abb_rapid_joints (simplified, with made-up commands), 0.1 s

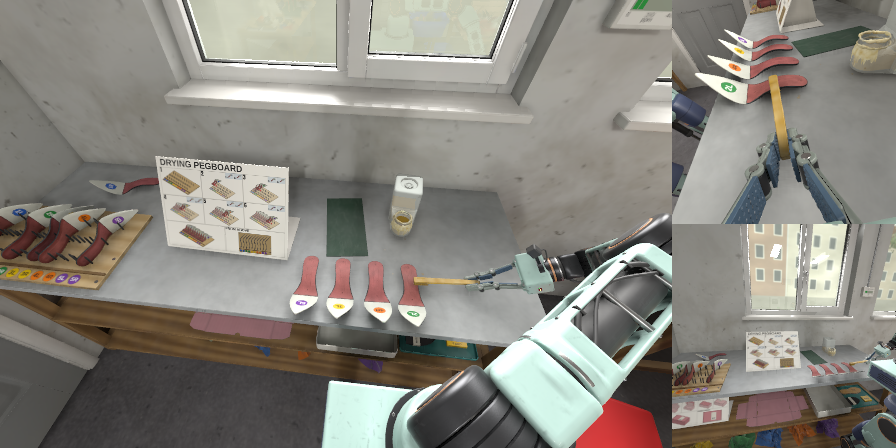R joints 52 77 6 65 29 84 22, 437 -217 42, 2 83 -56, 100 3 8, 13. Torso joints 409. Base. Head 6 49. Camera -2 143 763, 66 7 -75, 10 -99 0
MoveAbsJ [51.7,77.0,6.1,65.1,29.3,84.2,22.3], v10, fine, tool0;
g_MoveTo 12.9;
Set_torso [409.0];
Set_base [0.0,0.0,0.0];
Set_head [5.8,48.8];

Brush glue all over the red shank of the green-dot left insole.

MoveAbsJ [52.4,79.0,5.7,60.1,28.8,87.4,23.0], v200, fine, tool0;
g_MoveTo 9.3;
Set_base [0.0,0.1,0.0];
Set_head [5.6,48.7];
